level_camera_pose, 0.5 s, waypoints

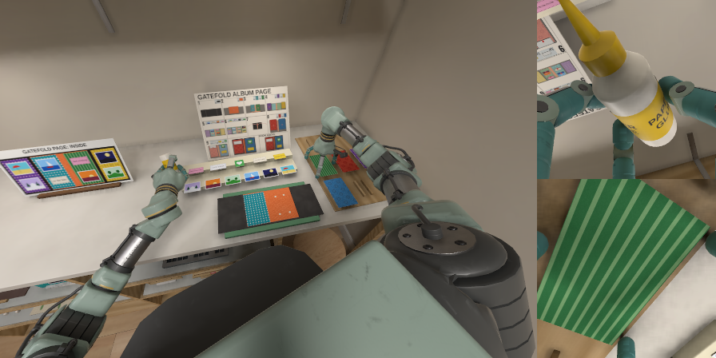R 238 588 601, 0 100 0, -97 0 -24, 131, tips 0 -73 147, 64 37 146, -64 36 146. L -347 460 471, -28 18 94, -93 19 -31, 34, tips 0 35 147, 19 -9 145, -15 -12 144. Base. Head -29 49. Camera 609, 0 75 66, 100 0 0
R559647400500600500403500476131t500500500i500500500m500500500 L413615368472518594407519469034t500500500i500500500m500500500 B500500500 E500500

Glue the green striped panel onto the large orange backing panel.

R560647400500600500403500476116t500507500i493496501m507497501 L413615368472518594407519469019t500476491i499510497m504517494
